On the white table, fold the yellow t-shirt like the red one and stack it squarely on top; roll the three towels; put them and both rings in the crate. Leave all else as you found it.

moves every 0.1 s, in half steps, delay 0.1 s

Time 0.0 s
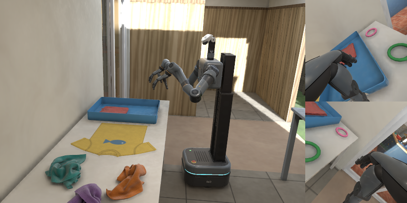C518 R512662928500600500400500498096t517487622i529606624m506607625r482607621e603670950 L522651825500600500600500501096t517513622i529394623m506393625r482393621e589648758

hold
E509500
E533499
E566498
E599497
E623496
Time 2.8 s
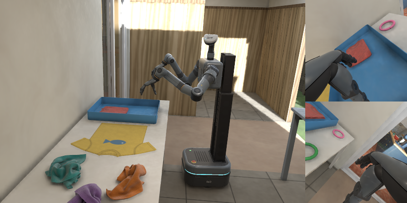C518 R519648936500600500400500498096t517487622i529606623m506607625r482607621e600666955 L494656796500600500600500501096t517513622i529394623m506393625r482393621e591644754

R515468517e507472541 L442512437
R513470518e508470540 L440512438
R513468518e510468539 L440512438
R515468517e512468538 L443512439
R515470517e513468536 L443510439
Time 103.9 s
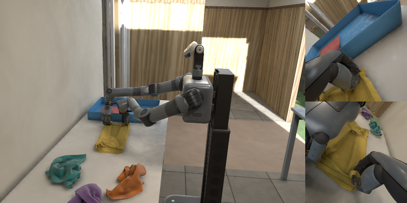C518 R422699721500600500487500401000t518545620i525560624m506560624r487557621e507634739 L456698720500600501496501400000t518455620i525439625m506440624r487444621e497643618

R498504498t503521489 Li498520492
Rm500490496
Rt503522489 Lm500511496
hold
Li498521492r500502499
Rr500499500 Lt503478489
hold
Lt503477488i498521491m500511495
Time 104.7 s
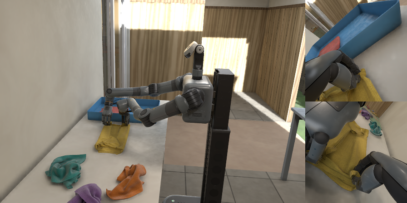C518 R422699721500600500488500401000t518545620i525560624m506559624r487554621e507634739 L456697719500600501496501400000t518455620i525440625m506441625r487446621e497644618

R498502500i498480492 Lr500502500
R498496500 L498504496
R498488498 L500496496
R500484498 L500488496
R500480498m500489496 L500482496m500511495
R501472492e503488516 L499472492
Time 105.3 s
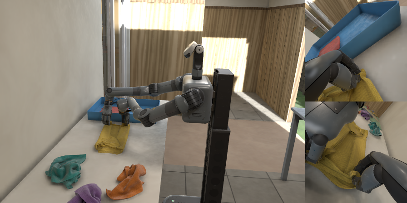C518 R421697720500600500488500401000t517545620i525560625m506559624r487554621e507634741 L456696718500600500497500400000t518455620i525440625m506441625r487447621e497644617

R501464486500502500500t504523488 L501464486
R500460482i498480492r500499500 L500462482
R498462480m500490495 L500462480
R498462480i498479492m500489495 L498462480
R500462482500502500500i498479491 L498462482
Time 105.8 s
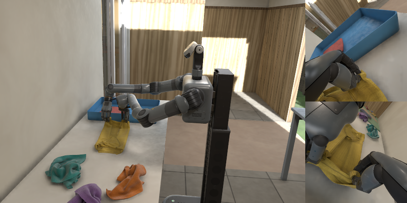C518 R421688717500600500487500401000t517545620i525560625m506559625r487553621e509631744 L456687715500600500497500400000t518455620i525440625m506442624r487448621e494642612

R500462482t504524488r500499500 L500462482
R500462480 L500462480
R500464472500502500500 L500464472
R499468464 L499468464
R498468458i498478491 L500470460
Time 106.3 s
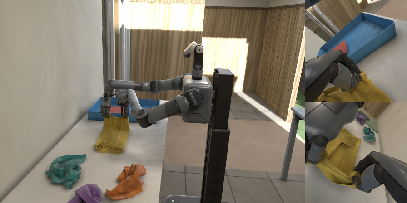C518 R421678711500600500485500401000t517545620i525560625m506559625r487552621e509629746 L455677709500600500497500400000t518455620i525440625m506442624r487448621e492640606

R498468458t504524487m500488494 L500470458
R498470458 L498468458e493490463
R498470460500502500500 L498470460
R500470458r500499500 L498470460
R500470458 L498470460
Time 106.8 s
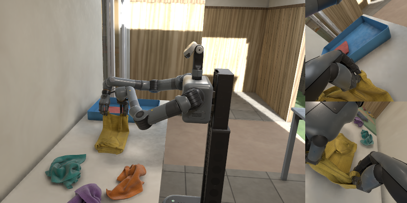C518 R421670700500600500484500401000t517545621i525559625m506559625r487552621e507627744 L455669698500600500497500400000t518455620i525440625m506442624r487448621e491639596

R498470458 L498470458
R498470458500502500500 L498472458
R498478454e491488489 L500478454
R500488450498502500500 L500486452
R500492450t504525487 L497492448
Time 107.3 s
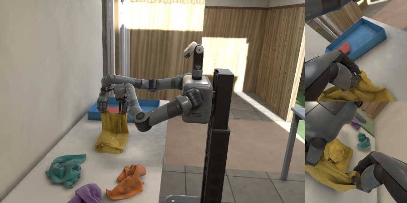C518 R420662689500600500483500401000t517545621i525559625m506559625r487551621e505625741 L455662687500600500497500400000t518455620i525440625m506442624r487448621e491638586

R498492452500502500500 L498494452
R499494468 L499494470
hold
R500500502
hold
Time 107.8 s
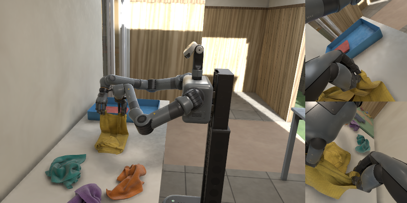C518 R420661679500600500482500402000t517545621i525560625m506559625r487551621e502625738 L454660677500600500497500400000t518455620i525440625m506442624r487448621e493638579

L500500500
hold
hold
L500500498
hold
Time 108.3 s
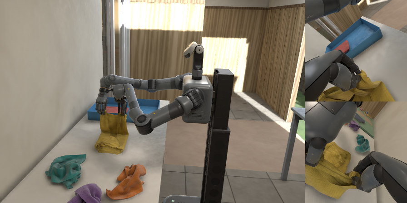C518 R420661679500600500482500402000t517545621i525560625m506559625r487551621e503625738 L454660677500600500496500400000t518455620i525440625m506442624r487448621e493638579

hold
hold
hold
R500496478 L500496478
R498492456 L500492456
R497490444 L499492446
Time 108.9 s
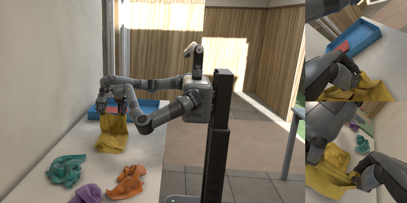C518 R420660677500600500481500402000t517545621i525560625m506559625r487551621e502625737 L454660674500600500496500400000t518455620i525440625m506442624r487448621e493638578

R499494444500502500500 L499494446
R500508450 L499506448
R498518454500502500500 L500518452
R498524452500502500500 L500524452
R499526448 L498524450
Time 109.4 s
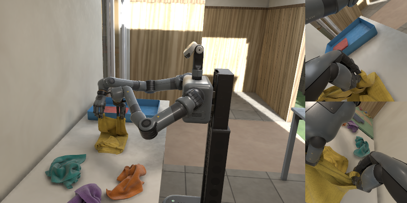C518 R420662662500600500480500402000t517545621i525560625m506559625r487551621e499625729 L454661660500600500497500400000t518455620i525440625m506442624r487448621e498640567

R498526450500502500500 L498526450
R498524452 L500526452
R498526452500502502500 L500524452
R500526452e493500470 L498526452
R498528458500502500500 L498528458
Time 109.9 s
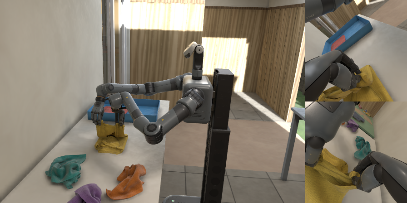C518 R419669649500600500479500402000t517545621i525560625m506559625r487551621e497627720 L453668647500600500497500400000t518455620i525440625m506442624r487448621e505642558

R499530464 L501530464
R499532468500502500500 L499532466
R499532468 L499532468
R499532468 L499532468
R499532466500502502500 L499532466
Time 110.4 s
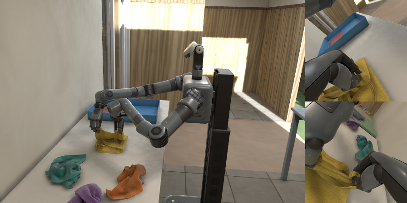C518 R419677639500600500477500403000t517545621i525560625m506559625r487551621e496628712 L453676637500600500496500400000t518455620i525440625m506442624r487448621e511643552

R499532466 L499532466
R499532468500502500500 L501532468
R500526474 L500526474
R500522480500502500500 L500524480
R498520482 L500522482
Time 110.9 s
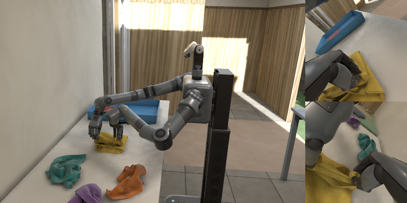C518 R419685631500600500476500403000t517545621i525560625m506559625r487551621e497630703 L453684629500600500497500400000t518455620i525440625m506442624r487448621e516645548

R500522482500502502500 L502522482
R500522480 L500520482
R501520484500502500500 L500520482
R501510490 L501512488
R500504498
